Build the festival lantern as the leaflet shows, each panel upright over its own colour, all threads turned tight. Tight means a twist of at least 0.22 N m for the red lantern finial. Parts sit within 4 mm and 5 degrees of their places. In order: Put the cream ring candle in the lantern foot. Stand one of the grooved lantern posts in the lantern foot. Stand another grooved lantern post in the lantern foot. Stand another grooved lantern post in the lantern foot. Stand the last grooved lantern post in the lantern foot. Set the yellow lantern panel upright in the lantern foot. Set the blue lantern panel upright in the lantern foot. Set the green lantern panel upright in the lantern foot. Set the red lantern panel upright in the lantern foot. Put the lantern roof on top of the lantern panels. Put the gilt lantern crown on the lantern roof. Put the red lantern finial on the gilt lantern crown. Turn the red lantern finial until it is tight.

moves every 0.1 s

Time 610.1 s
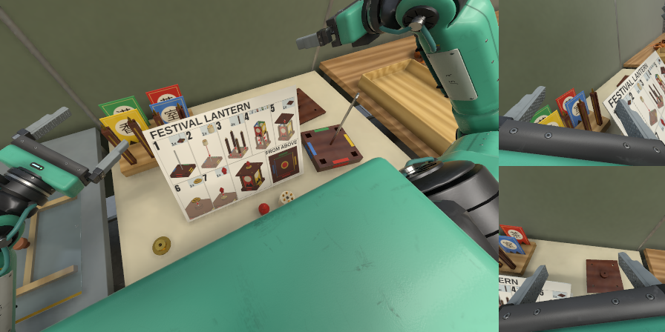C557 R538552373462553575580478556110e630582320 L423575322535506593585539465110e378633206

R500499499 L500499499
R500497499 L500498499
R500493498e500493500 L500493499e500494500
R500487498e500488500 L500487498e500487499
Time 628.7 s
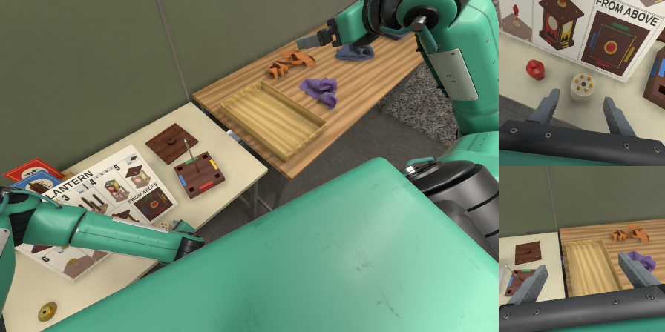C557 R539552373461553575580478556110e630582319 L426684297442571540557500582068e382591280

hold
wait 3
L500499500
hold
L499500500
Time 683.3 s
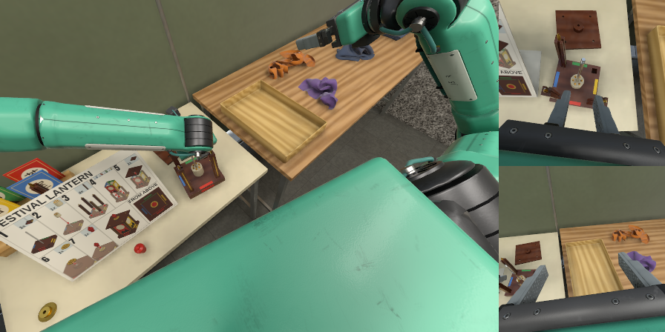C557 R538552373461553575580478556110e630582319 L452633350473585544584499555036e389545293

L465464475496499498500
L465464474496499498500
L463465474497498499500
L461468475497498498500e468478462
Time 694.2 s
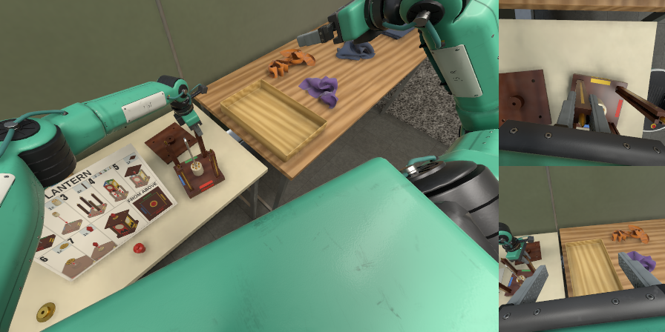C557 R538551373461553575580478556110e630580319 L450653387515598509553500415020e406569300

L500505499
L500508498
L500511498
L500513498
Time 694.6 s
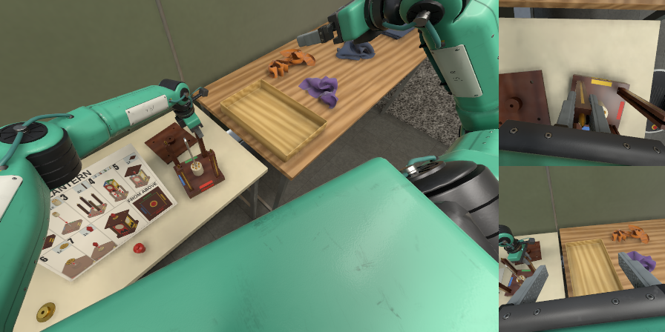C557 R538551373461553575580478556110e630580319 L450657387515598509553500415020e407571300

L500512498
L500507499
hold
hold
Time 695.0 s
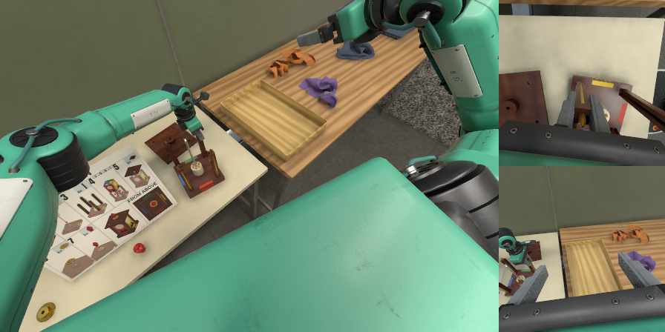C557 R538551373462553575580478556110e630580319 L450660387515598509553500415020e409574300

L499501498
hold
L499501498500499500516
hold
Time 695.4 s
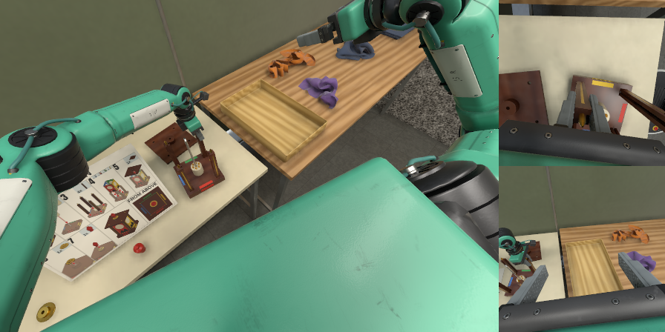C557 R538551373461553575580478556110e630580319 L450660387515598509554500416030e408574300

L500500498501500500500
hold
L499497498
L499488498
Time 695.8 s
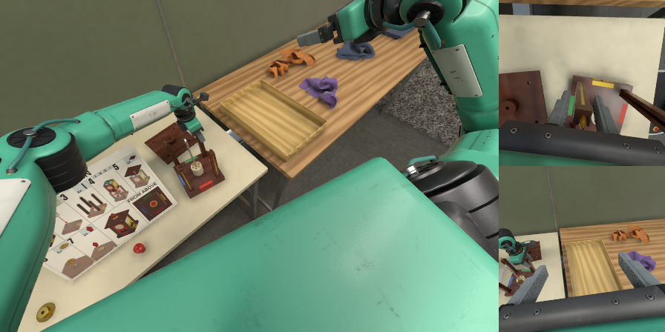C557 R538551373461553575580478556110e630580319 L450660387515598510554500416036e408573300

L499476498
L498467497
L497462496
L498457497
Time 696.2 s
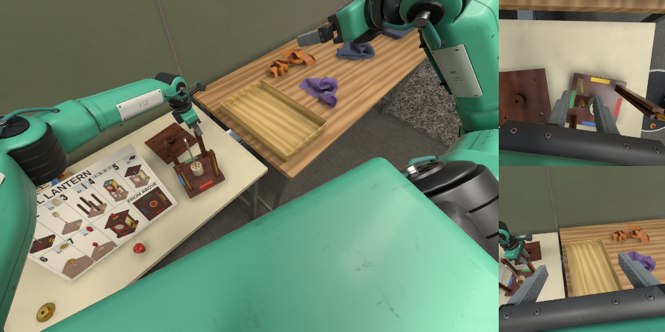C557 R538551373461553575580478556110e630580319 L449647387515598510554501416036e403565299

L498454497
L499454498
L500456498
L500462498
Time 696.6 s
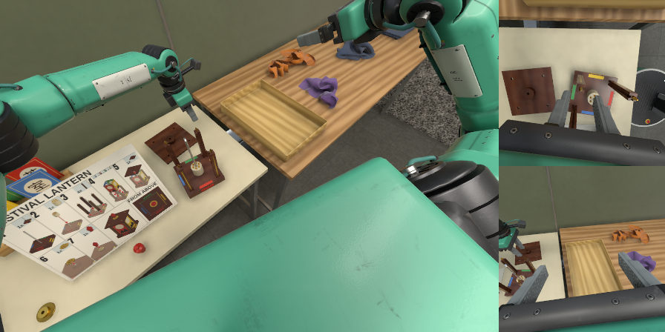C557 R539551373461553575580478556110e630580319 L449628386515598510554501416036e399554298

L499471498
L500484498
hold
hold
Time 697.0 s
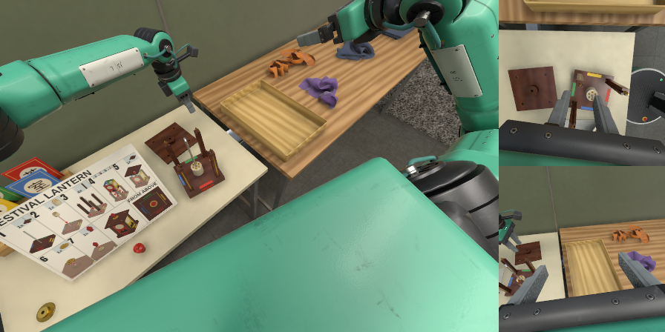C557 R538551373461553575580478556110e630580319 L449620386515598510554500416036e398550298

hold
B501501499
B506506494
B515516483
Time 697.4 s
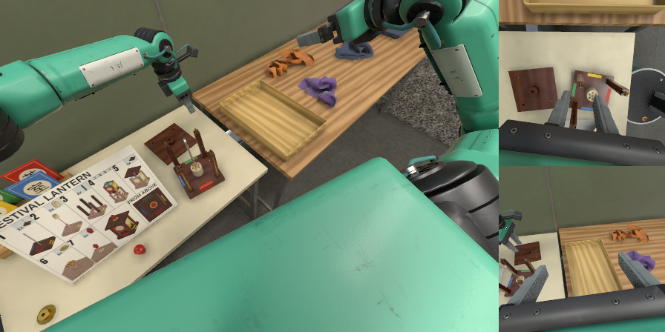C557 R538551373461553575580478556110e629580320 L448620387515598510554501416036e398550297

B525527471
B533535463
B538539458
B539540456
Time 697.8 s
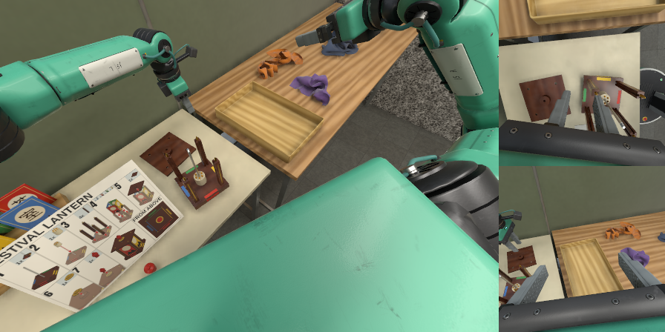C557 R538550373462553575580478556110e632579321 L448621387515598510554500416036e401550295

B537538459
B530532465
B522523474
B512512487
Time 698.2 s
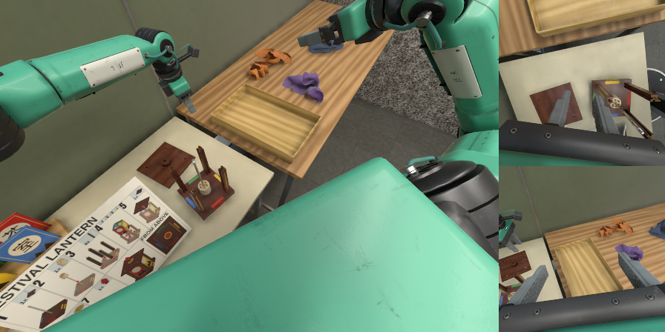C557 R539550372462553575580478556110e632581319 L450621386515598510554500416036e401550297

hold
hold
hold
hold
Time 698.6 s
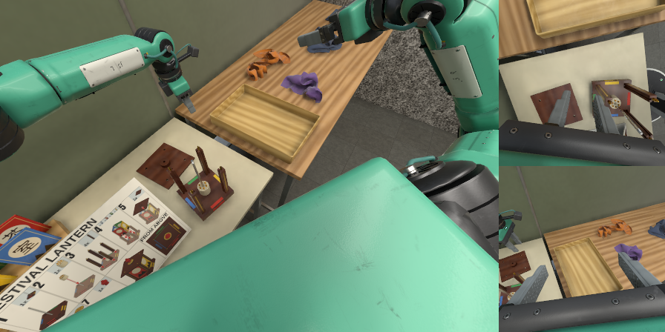C557 R539551373461553575580478556110e629581319 L449620386515598510554500416036e398550298

hold
hold
hold
hold
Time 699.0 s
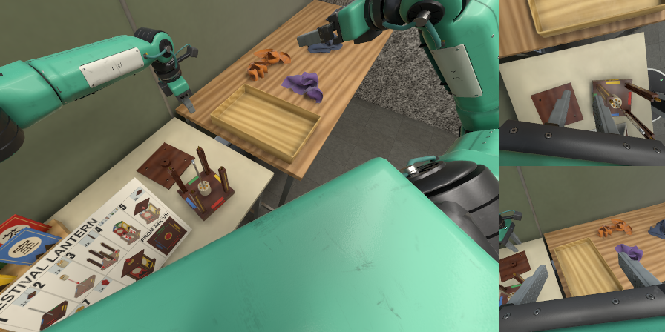C557 R539551373462553575580478556110e631580319 L449621386515598510554500416036e399550298

L496499495501494500494
L490500491501488499500
L485501488501485498500
L484501487502482498500
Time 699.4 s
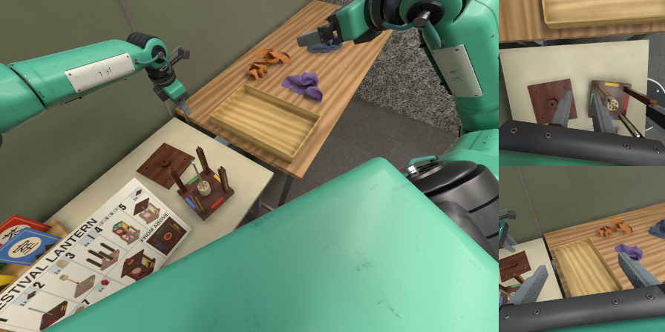C557 R538551373461553575580478556110e630580319 L445621384515598513566500425030e393549295

L484501487502481499500
L485502486502481499500
L484502485502481499500
L482501485502481499500
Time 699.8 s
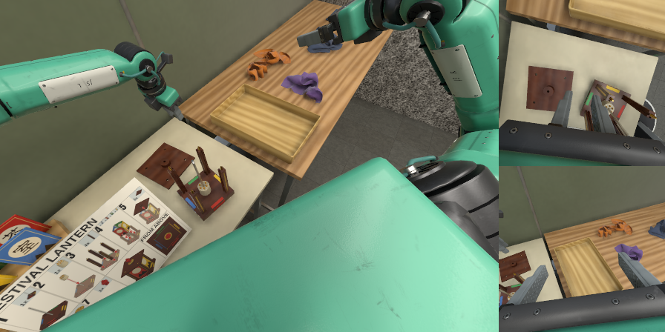C557 R539551373461553575580478556110e630580319 L437622378511597521587501450030e384546289

L481502484502481499500
L480502483502481499500
L479502482502482499500
L478502481502482499500
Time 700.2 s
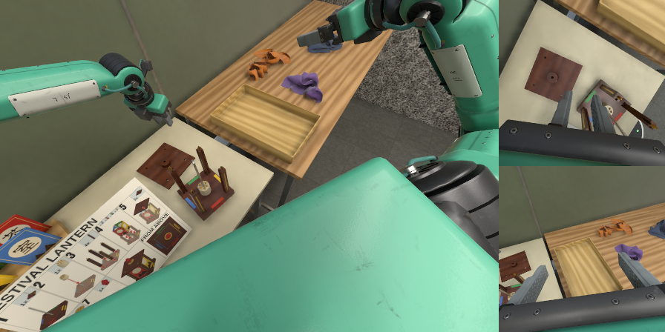C557 R539551373461553575580478556110e630580319 L428624371506596526597500476030e375543283

L476504480502481500500e485492485
L475504479503481500500e485491484
L474503478503481500500
L473504476502481500500
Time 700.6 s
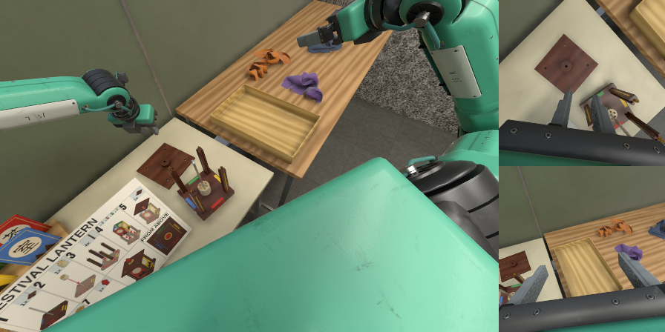C557 R539551373461553575580478556110e630581319 L419626363499595530600500502030e368539275

L472504476502481500500
L471504475503481501500
L471504475503481501500
L471504474502481501500e487497481
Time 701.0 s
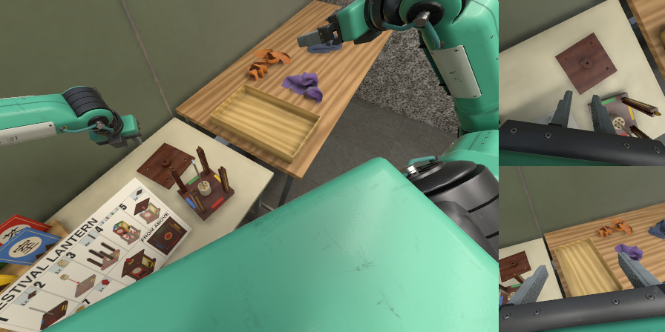C557 R539551373461553575580478556110e630581319 L405628352488594532594500534030e361538266

L471505474502481501500
L471504475503482501500
L471504475502482502500
L471504474502481502500e490501483
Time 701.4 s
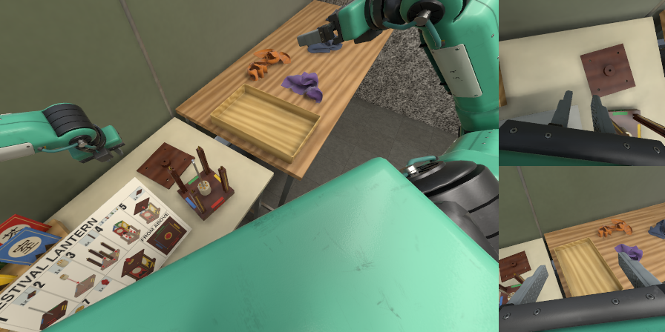C557 R539550373461553575580478556110e631581320 L392630341478592531581500559030e355538257

L471505474502481502500e490500482
L471504474502481502500e490504482
L470505473502481502500e490504481
L470505473502481502500e492504483
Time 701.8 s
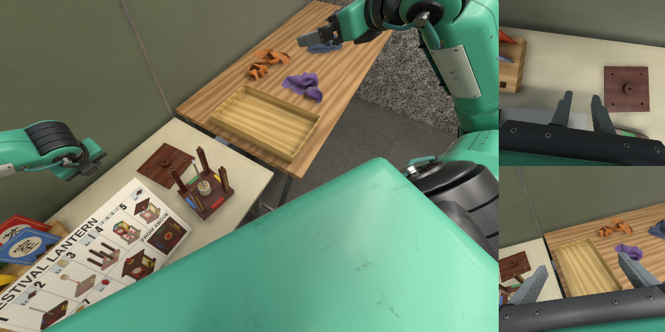C557 R539551373461553575580478556110e630581319 L379633330467591526561499580030e350539248

L470504473501481503500e492505483
L470504472501481503500e492505482
L470505471501482502500e493505482
L470505471501481502500e492510479
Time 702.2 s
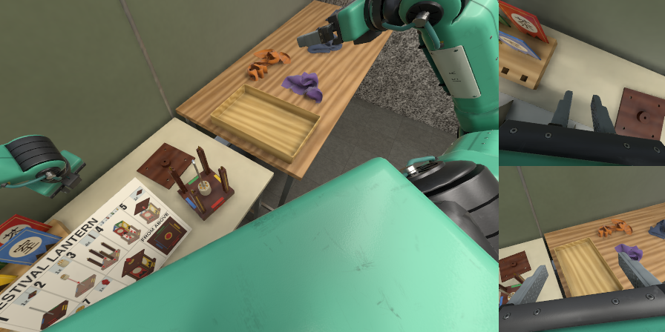C557 R539551373461553575580478556110e630581319 L365635319458589516536500593030e346541239

L469504471501481503500e491517476
L468504470500481503500e492514476
L468505469500481503500e494507479
L468505468500481503500e496505482
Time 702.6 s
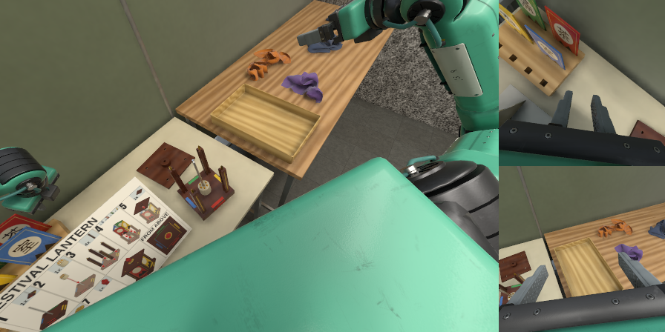C557 R539550373462553575580478556110e631580320 L351637306451587504507500600030e343546229

L468505467500482503500e496505480
L467505466500482503500e497505481
L466505466500481503500e497504480
L466505466499481503500
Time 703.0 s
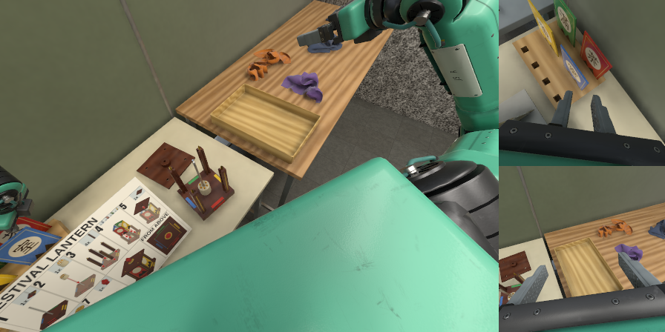C557 R539550373461553575580478556110e631580320 L338639293449585491482500598030e341548219

L466505466499481503500e497513478
L466505466499481503500
L466506465499481503500
L467506466499482503500
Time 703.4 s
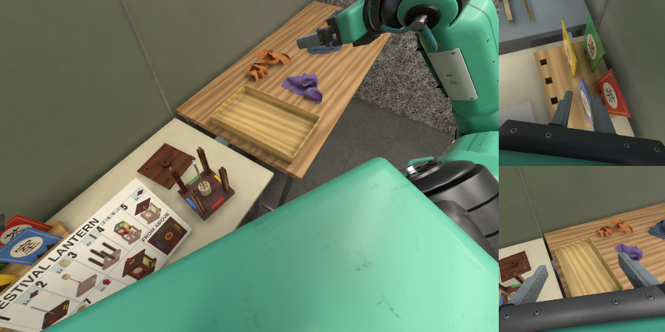C557 R539552373461553575580478556110e630582320 L323643279450583475455500589030e340554210

L468505466498481502500
L469504467498481502500
L469505468498482502500
L470505469498482502500
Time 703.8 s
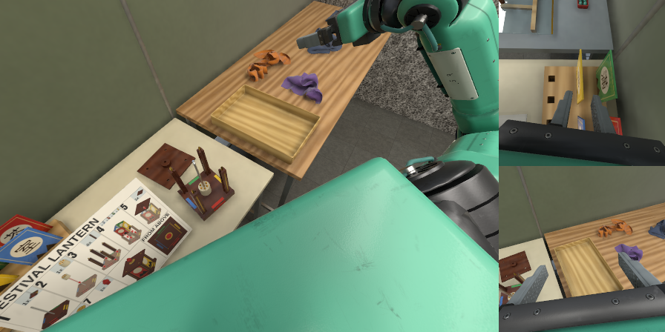C557 R539552373461553575580478556110e630582320 L306646263458580457429500570030e340556205

L474504473499484502500e499501501
L480503479499488502500
L490500488499493501500
hold
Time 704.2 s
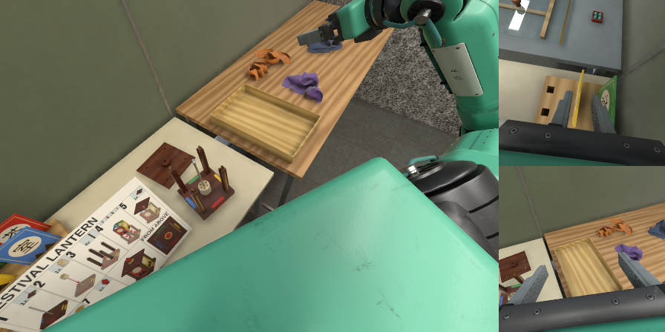C557 R539550373462553575580478556110e631580320 L299646255464579450419500558030e341555204

hold
hold
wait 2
L501499500
L502500501
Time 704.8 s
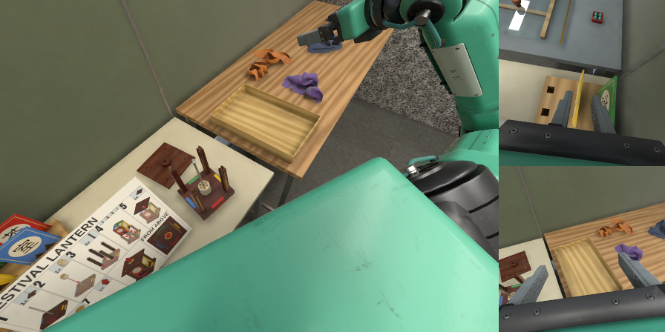C557 R539550373462553575580478556110e631580320 L299646256464579450419500558030e340555205

hold
hold
L500498499
hold
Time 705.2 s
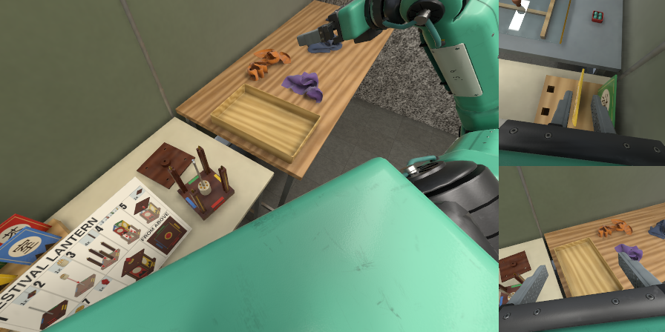C557 R539550373462553575580478556110e631580320 L299646256464579450419500558030e340555205

L500503498e500498506
L500513496e500500508
L499520495
L499524494
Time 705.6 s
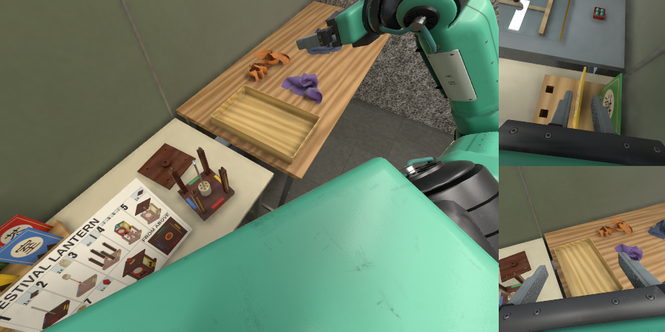C557 R539552373461553575580478556110e630583319 L298654254464579450419500558030e340557207

L498523495
L498521495
L499515496
L500506498
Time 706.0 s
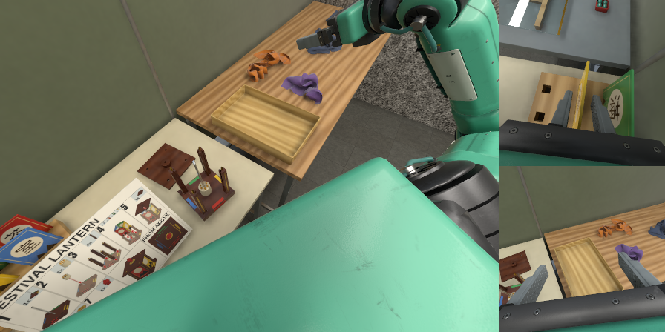C557 R539552373462553575580478556110e630583319 L298663253464579450419500558030e341561210

hold
hold
hold
L500499499500500500470
hold
